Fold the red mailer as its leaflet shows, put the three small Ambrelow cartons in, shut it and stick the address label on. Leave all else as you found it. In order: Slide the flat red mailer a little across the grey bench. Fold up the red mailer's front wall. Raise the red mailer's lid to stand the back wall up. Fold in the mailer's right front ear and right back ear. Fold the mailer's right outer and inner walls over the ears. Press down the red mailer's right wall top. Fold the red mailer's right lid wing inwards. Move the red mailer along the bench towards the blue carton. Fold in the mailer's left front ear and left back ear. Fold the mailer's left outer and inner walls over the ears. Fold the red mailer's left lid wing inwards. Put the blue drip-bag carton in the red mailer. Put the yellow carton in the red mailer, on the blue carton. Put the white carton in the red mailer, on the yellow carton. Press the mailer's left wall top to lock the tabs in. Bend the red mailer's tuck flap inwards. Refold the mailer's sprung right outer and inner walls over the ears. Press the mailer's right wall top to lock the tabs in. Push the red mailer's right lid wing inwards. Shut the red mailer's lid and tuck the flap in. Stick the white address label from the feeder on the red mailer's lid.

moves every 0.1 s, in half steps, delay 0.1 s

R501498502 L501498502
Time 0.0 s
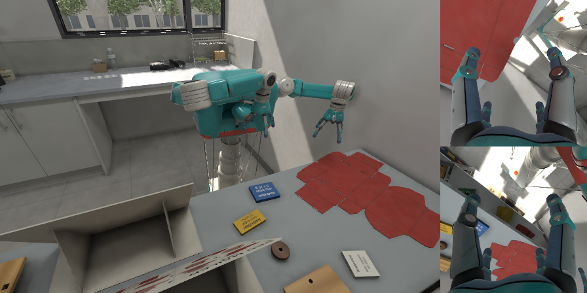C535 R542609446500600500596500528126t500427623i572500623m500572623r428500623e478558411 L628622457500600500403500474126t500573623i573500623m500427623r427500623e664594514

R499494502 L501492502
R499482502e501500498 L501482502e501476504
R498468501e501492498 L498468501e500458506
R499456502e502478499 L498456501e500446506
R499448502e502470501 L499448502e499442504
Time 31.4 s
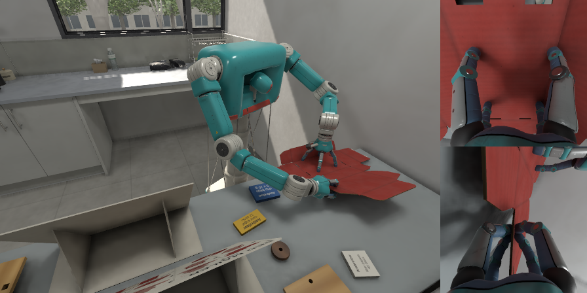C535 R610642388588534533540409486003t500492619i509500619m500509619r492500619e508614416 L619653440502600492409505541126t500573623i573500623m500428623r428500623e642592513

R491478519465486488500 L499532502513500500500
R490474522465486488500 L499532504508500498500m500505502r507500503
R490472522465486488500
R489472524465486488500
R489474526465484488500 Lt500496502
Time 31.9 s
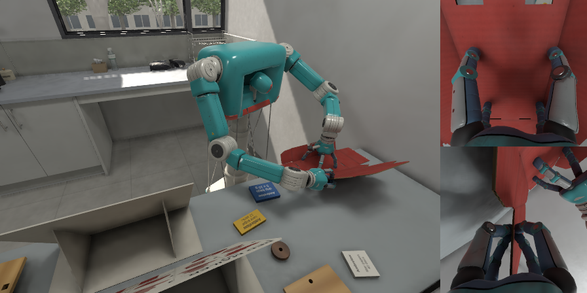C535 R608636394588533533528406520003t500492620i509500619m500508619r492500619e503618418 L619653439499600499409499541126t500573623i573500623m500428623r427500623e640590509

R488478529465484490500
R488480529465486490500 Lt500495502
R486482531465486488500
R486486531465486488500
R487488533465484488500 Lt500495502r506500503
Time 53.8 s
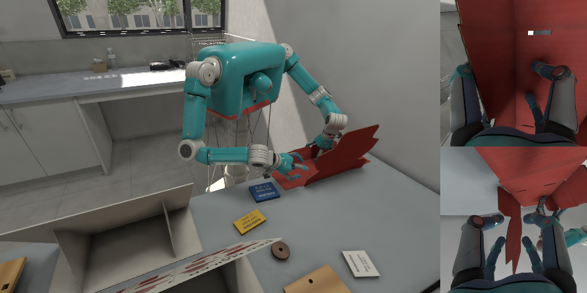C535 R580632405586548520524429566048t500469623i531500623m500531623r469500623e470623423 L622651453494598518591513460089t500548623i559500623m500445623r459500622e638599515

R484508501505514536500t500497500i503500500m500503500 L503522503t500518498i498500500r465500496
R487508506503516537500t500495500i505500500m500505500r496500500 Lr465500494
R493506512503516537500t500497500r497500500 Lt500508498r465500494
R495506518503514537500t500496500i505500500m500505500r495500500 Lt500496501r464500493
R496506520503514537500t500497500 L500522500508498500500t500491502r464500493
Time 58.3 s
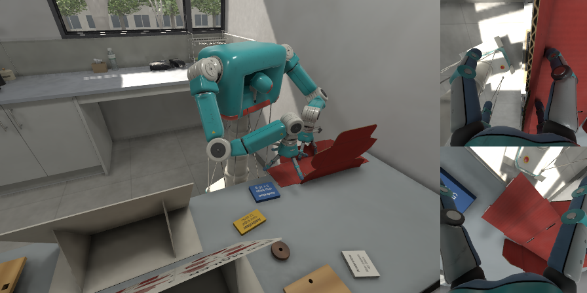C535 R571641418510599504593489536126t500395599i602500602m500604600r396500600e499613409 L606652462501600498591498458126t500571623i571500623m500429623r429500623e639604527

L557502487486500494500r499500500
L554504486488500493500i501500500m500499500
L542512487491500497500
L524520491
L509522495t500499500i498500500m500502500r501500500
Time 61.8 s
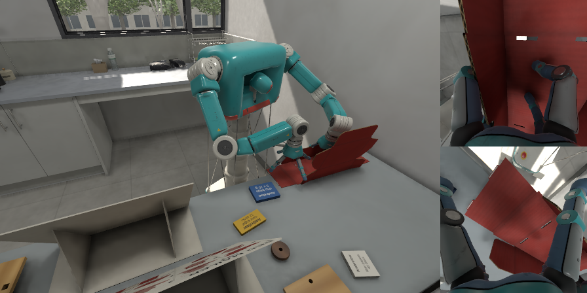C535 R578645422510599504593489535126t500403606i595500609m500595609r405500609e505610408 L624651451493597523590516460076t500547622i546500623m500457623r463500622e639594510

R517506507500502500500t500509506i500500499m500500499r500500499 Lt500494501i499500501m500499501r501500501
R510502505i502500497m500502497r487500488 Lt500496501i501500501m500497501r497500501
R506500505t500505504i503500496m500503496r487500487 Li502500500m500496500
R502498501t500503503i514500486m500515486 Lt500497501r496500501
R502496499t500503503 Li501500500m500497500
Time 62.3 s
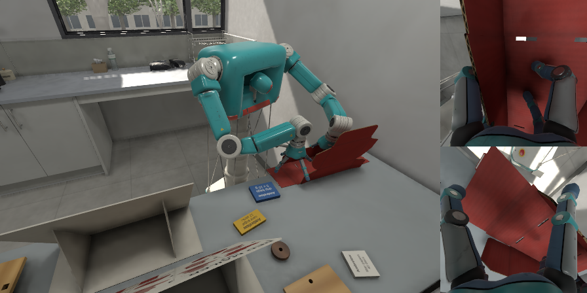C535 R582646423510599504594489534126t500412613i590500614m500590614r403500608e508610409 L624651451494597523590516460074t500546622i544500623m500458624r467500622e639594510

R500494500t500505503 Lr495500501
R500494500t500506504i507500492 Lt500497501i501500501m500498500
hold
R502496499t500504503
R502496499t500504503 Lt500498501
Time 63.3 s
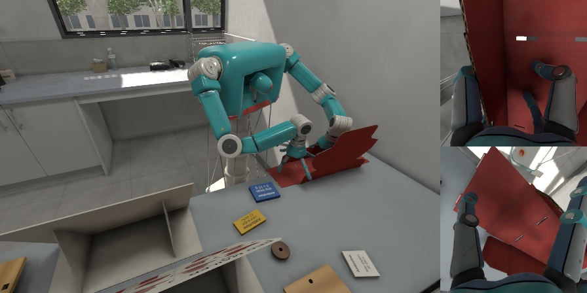C535 R582645423510599504593489534126t500425622i601500603m500602602r397500601e508610409 L624651451494597523590516460079t500546622i548500623m500454623r466500622e639594510

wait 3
Rt500501500i498500502m500497503r504500505
Rt500498499i501500499m500499501r502500503
Rt500499500i493500506m500491507r511500509
Rt500499500i493500505m500493505r510500507
Rt500501500i493500505m500495503r511500508
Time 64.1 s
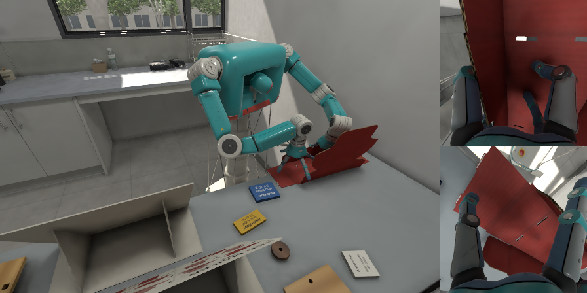C535 R582645423510599504593489534126t500425623i597500608m500595609r404500608e508610409 L624651451494597523590516460079t500546622i548500623m500454623r466500622e639594510

Rt500501500i499500500m500500499r512500508
Ri502500497m500503497r511500508
Rt500499500i504500496m500515486r500500499
Ri504500496r494500496
Rt500501500i506500494r493500495
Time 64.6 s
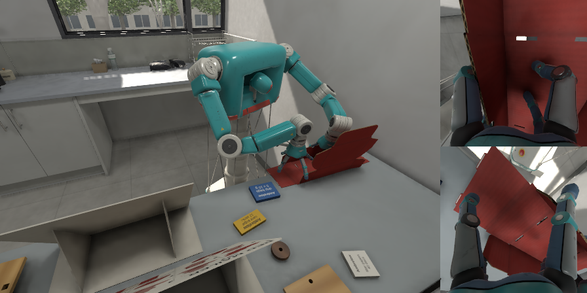C535 R582645423510599504593489534126t500426623i590500614m500597608r414500615e508610409 L624651451494597523590516460079t500546622i548500623m500454623r466500622e639594510

Rt500501500i515500485
Rr498500498
Rr498500499
Rt500499500r499500499
hold
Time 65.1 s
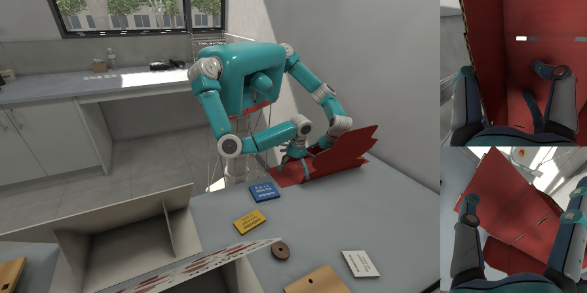C535 R582645423510599504593489534126t500426623i601500604m500602602r408500611e508610409 L624651451494597523590516460079t500546622i548500623m500454623r466500622e639594510

Rr499500499
hold
Rt500501500
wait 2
Rt500499499
Rt500495497i501500498m500501499r501500501
Rt500505501i493500507m500492508r513500508
Rt500497498i500500501m500499501r504500502
Rt500498499i493500505m500491507r509500506
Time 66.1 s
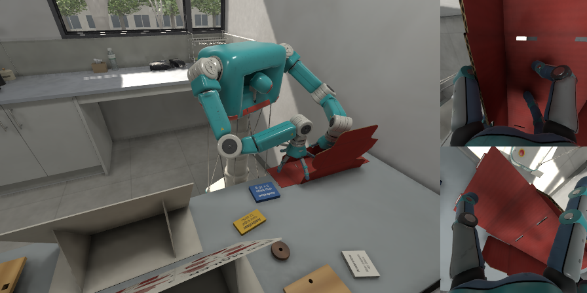C535 R582645423510599504593489534126t500427622i598500607m500600605r412500614e508610409 L624651451494597523590516460079t500546622i548500623m500454623r466500622e639594510

Rt500496499i495500503m500489507r499500499
Ri495500502m500488508
Ri500500499m500488509
Rt500501501i498500499m500488508
Rt500502501i492500505m500488508r499500500
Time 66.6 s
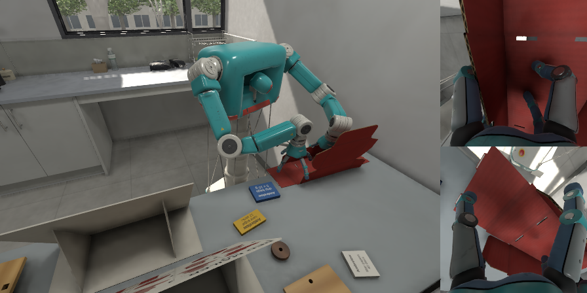C535 R582645423510599504593489534126t500423621i592500612m500586615r412500613e508610409 L624651451494597523590516460079t500546622i548500623m500454623r466500622e639594510

Ri490500507
Rt500502501i488500508m500495503
Ri487500508m500495503
Rt500501501i493500504m500496502r498500498
Rt500502501r497500498
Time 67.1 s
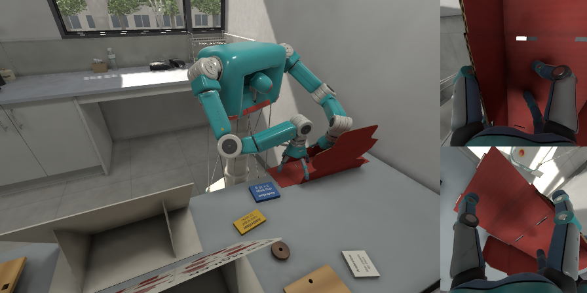C535 R582645423510599504593489534126t500426622i578500621m500574622r411500613e508610409 L624651451494597523590516460079t500546623i548500623m500454623r466500622e639594510

Ri501500499
Rt500507502i482500506m500483505r512500507
Rt500518504i465500508m500466506r527500513
Rt500526504i454500505m500455502r538500513
Ri462500501m500464499r533500509
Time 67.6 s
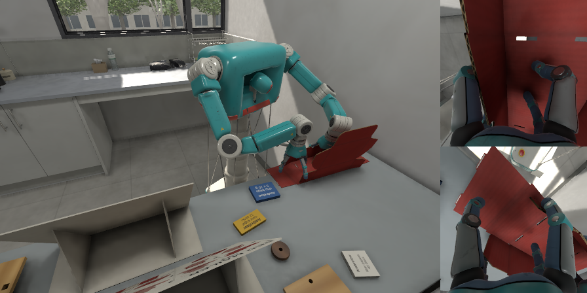C535 R582645423510599504593489534099t500439626i558500627m500552629r424500620e508610409 L624651451494597523590516460079t500546623i548500623m500454623r466500622e639594510

Rt500484496i523500494m500528494r496500500
Ri541500492m500541495r486500498
Rt500491496i530500491m500525494r498500498
Rt500497498i514500494m500512496r499500499
Rt500502499i497500499m500502498r503500500
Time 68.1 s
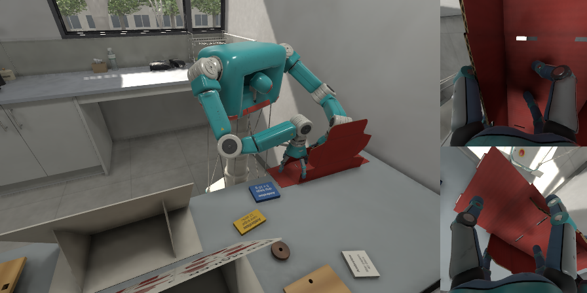C535 R582645423510599504593489534115t500434624i571500622m500563625r433500624e508610409 L624651451494597523590516460079t500546623i548500623m500454623r466500622e639594510

R500496500i496500501
Ri494500502m500501499
Rr502500500
Rt500503500i495500501m500498500r500500499
Rt500507501i489500502m500490502r510500502
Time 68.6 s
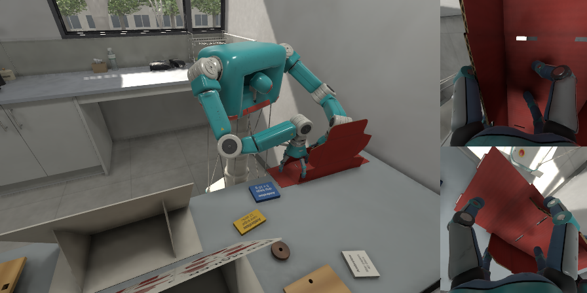C535 R582645423510599504593489534119t500434623i567500623m500566623r433500623e508610409 L624651451494597523590516460079t500546623i548500623m500454623r466500622e639594510

Rt500516503i475500503m500475503r525500504
Rt500524502i463500500m500463500r538500502
Rt500515501i475500500m500476500r526500501
Rt500509500i484500499m500486499r518500499
R502496501t500483498i527500497m500526498r477500496
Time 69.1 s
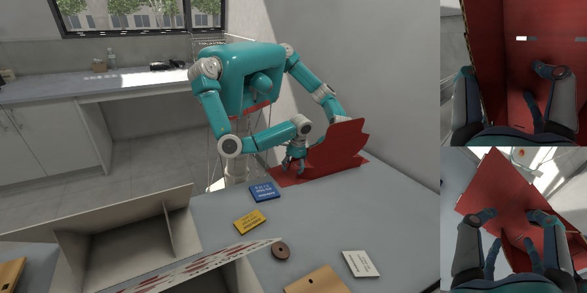C535 R582645423510599504593489534065t500456626i537500625m500535625r460500626e508610409 L624651451494597523590516460079t500546623i548500623m500454623r466500622e639594510

Ri534500495r470500494
Ri534500493r469500493
Rt500495498i520500494m500510498r483500495
Ri501500500r499500500
Ri492500503r506500503
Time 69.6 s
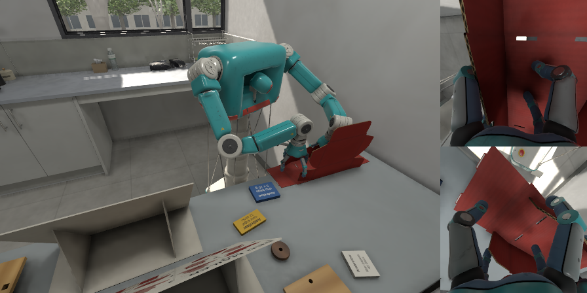C535 R583645423510599504593489534106t500440623i571500620m500559623r431500620e509609409 L624651451494597523590516460079t500546623i548500623m500454623r466500622e639594510

Ri490500503r508500503
hold
Rt500503500i494500501m500497500r506500501
Rt500502501i493500502m500494501r507500501
R502500501t500509502i482500502m500483501r517500502
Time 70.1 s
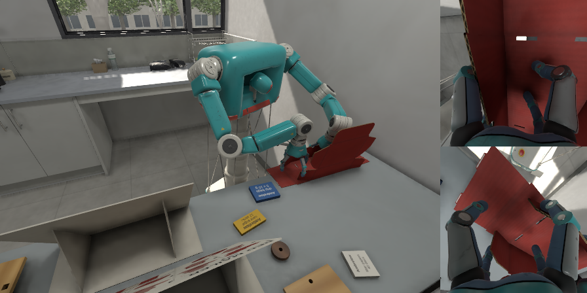C535 R583645423510599504593489534104t500441623i561500623m500559623r439500623e509609409 L624651451494597523590516460079t500546623i548500623m500454623r466500622e639594510

R504500501t500517501i471500500m500472499r529500500
R504498501t500519500i471500498m500472498r529500499
R504498501t500517499i473500496m500476496r527500496
R505498503t500489500i511500499m500513500r490500499
R505498503t500491499i520500500m500520501r481500499
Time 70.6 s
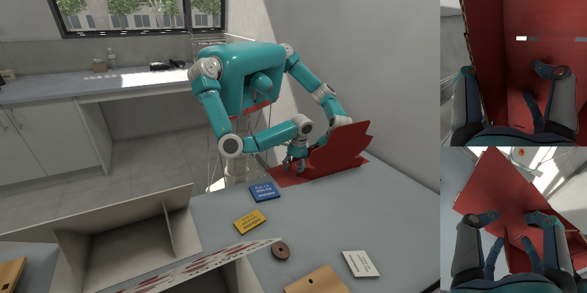C535 R583645423510599504594489534054t500461624i532500623m500528622r467500624e509609409 L624651451494597523590516460079t500546623i548500623m500454623r466500622e639594510

R507496502t500503499i512500500m500509501r489500500
R509498503t500502499i511500499m500506500r490500499
R509498503t500501499i504500499m500500499r497500499
R507498504t500499500i497500500m500501500r503500500
R509498503t500505500i499500500m500497500r501500500
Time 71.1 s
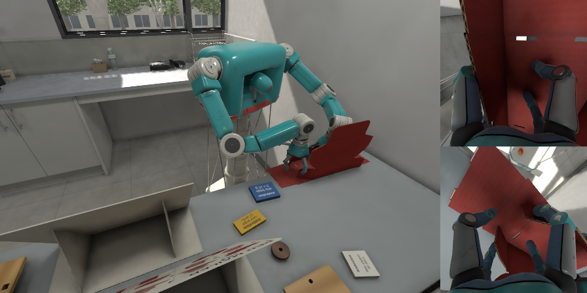C535 R585645424510599504593489534074t500456623i550500623m500543623r450500623e511609410 L624651451494597523590516460079t500546623i548500623m500454623r466500622e639594510

R512498505t500507499i490500500m500491499r510500500
R514498506t500513498i480500498m500480496r520500498
R517498507t500518495i470500493m500472491r531500493
R519498507t500516495i472500492m500476491r528500492
R519498507t500508498i485500496m500489496r516500496
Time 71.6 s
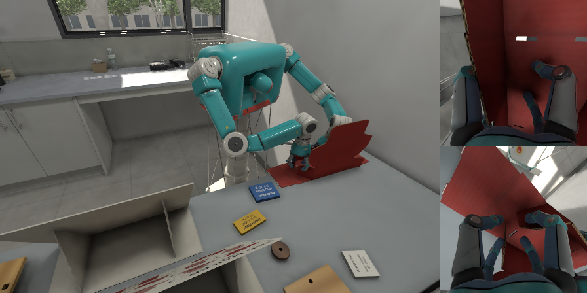C535 R588645425510599504593489534034t500473620i528500620m500520618r472500620e514608411 L624651451494597523590516460079t500546623i548500623m500454623r466500622e639594510

R519498507t500492504i510500505m500516507r490500505
R524500510i517500507r483500507
R524502510i518500506r482500506
R516500506i513500503r487500503
hold
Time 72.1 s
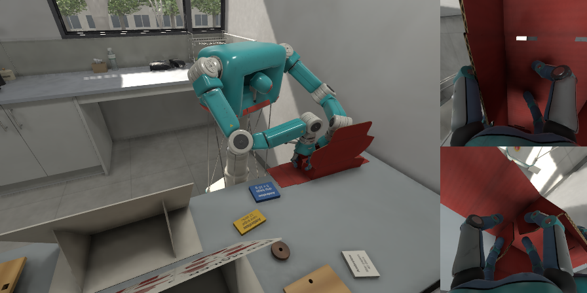C535 R593645427510599503594489534048t500468623i533500624m500530623r467500624e519607413 L624651451494597523590516460079t500546623i548500623m500454623r466500622e639594510

Ri505500500r495500500
Rr498500499
R505500503t500497500i504500499m500503500r497500499
R514508506r498500499
R526514511t500495500i506500499m500505500r497500499
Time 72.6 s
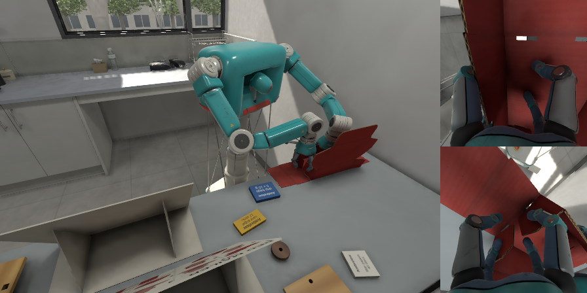C535 R594645427510599503594489534054t500466623i538500624m500534623r460500624e519606413 L624651451494597523590515460079t500546623i548500623m500454623r466500622e639594510

R526516511t500496500m500504500r497500499
R522512510t500495500i506500499m500505500r496500499
R514510506t500495500i506500499m500505500r495500499
R512506505t500495500i506500499m500506500r495500499
R510504505t500495500i506500499m500505500r494500500
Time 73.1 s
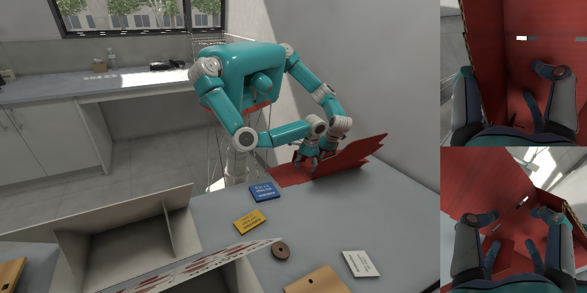C535 R599648429510599504593489534067t500459623i545500623m500540623r456500623e523606416 L624651451494597523590515460079t500547623i548500623m500454623r466500622e639594510

R510504505t500495500i506500499m500505500r494500500
R509504503t500495500i507500499m500505500r493500500
R507500502t500496500i506500499m500505500r494500500
R506498505t500496500i506500500m500504500r495500500
R506498505t500498500i505500500m500503500
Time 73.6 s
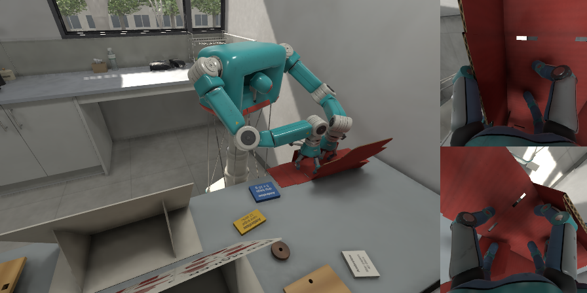C535 R601649430510599503594489534081t500452623i551500622m500547623r449500623e525605417 L624651451494597523590515460079t500547623i548500623m500454623r466500622e639594510

Ri504500500
Rr498500500
R503500503i503500500r499500500
hold
Ri502500500r501500500
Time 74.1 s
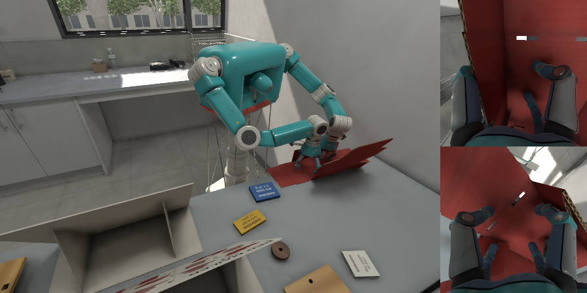C535 R602649430510599503593489534085t500451623i551500623m500549623r448500623e526605417 L624651451494597523590515460079t500547623i549500623m500454623r466500622e639594511

R502498501
R503498497r501500500
R503496491i502500500r501500500
R507494481i501500500
R510492476
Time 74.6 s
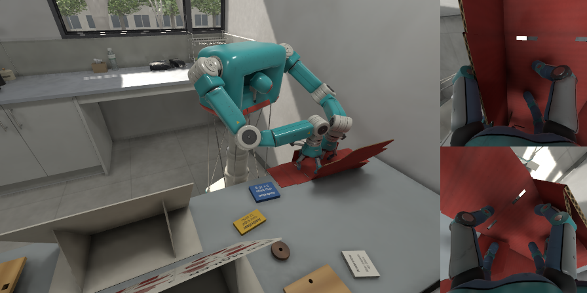C535 R603649429510599503593489534085t500451623i551500623m500549623r451500623e526604417 L624651451494597523590515460079t500547623i549500623m500454623r466500622e639594510

R509494481
R505496488i499500500
R502498493
Rr498500501
Ri499500500
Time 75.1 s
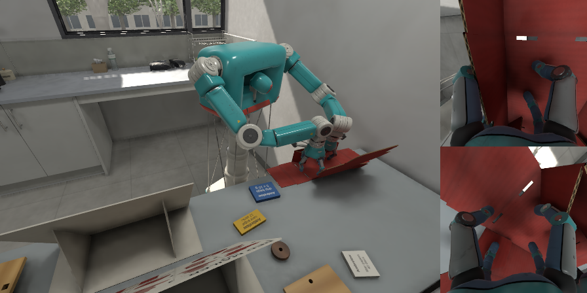C535 R604648425510599503593489534085t500451623i551500623m500549623r452500623e527602416 L624651451494597523590515460079t500547623i548500623m500454623r466500622e639594510

hold
Ri499500500r497500500
Ri499500500m500499500r499500500
Rt500504500i493500500m500493500r506500500
Rt500509499i486500499m500486498r513500498
R498498501t500518498i475500496m500475495r525500495
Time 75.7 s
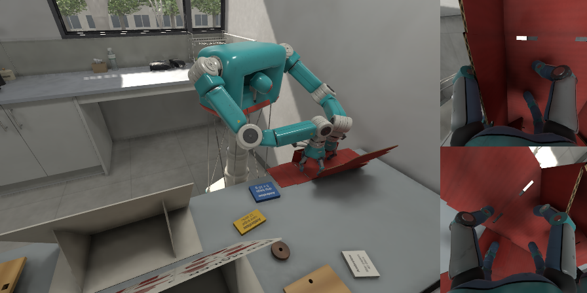C535 R604648425510599503593489534083t500452623i548500623m500548623r452500624e527602416 L624651451494597523590515460079t500547623i548500623m500454623r466500622e639594510

R497498503t500521496i473500493m500473493r527500493
R495500504t500497501i506500501m500507501r493500501
R493500504t500493502i512500503m500513504
R493498504t500491502i517500504m500515504r479500504
R492498502t500501501i507500502m500503501r489500502
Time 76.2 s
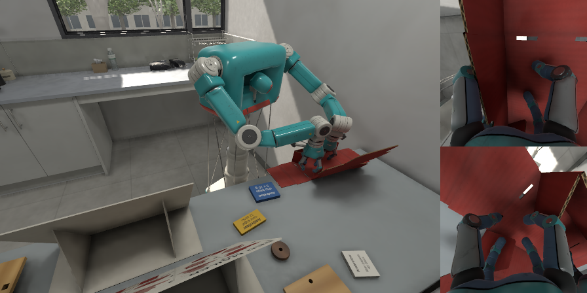C535 R603648426510599503594489534058t500462623i534500622m500534622r466500622e526603415 L624651451494597523590516460079t500547623i548500623m500454623r466500622e639594510

R490498503t500502500i503500501m500499500
R489496505t500504500i497500500m500496500r501500500
R488494508t500504500i495500500m500496500r504500500
R483492507t500504500i494500499m500495500r509500499
R480486504t500503500i495500499r505500499
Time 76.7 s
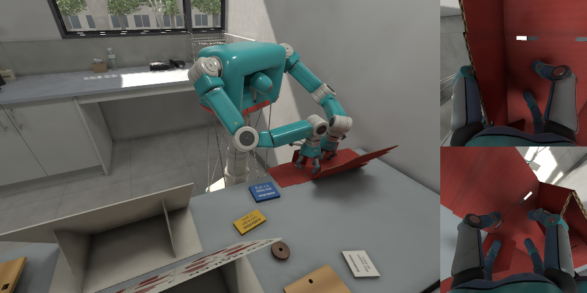C535 R600648427510599503594489534058t500465623i538500624m500536623r458500624e524605415 L624651451494597523590516460079t500547623i548500623m500454623r466500622e639594510

R477478501t500500499i498500499m500499499r502500499
R475460495t500499500m500501500r502500500
R477444492i501500500r502500500e490486474
R484442494e498472465
R491450497e502468466
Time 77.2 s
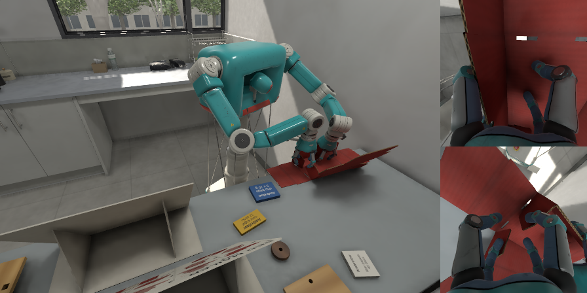C535 R593639427510599503594489534054t500466623i534500623m500534623r464500623e520605411 L624651451494597523590515460079t500547623i548500623m500454623r466500622e639594510

R495470497e502478479
hold
hold
hold
hold
hold
